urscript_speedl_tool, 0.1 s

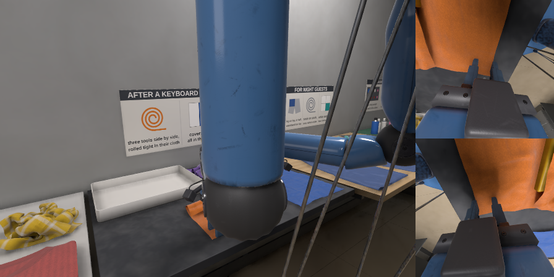R 172 375 665, 0 100 0, -51 0 86, 32. L 11 375 564, 0 100 1, 51 0 -86, 30. Base. Camera 388, -1 20 98, 100 4 0

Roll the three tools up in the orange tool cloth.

speedl(in_tool([0.000, 0.000, 0.000, 0.00, 0.00, 0.00]), a=5) # right
rq_move(186) # right
speedl(in_tool([0.000, -0.010, 0.001, 0.00, 0.00, 0.00]), a=5) # left
rq_move(191) # left
set_base([0.000, 0.000, 0.00])
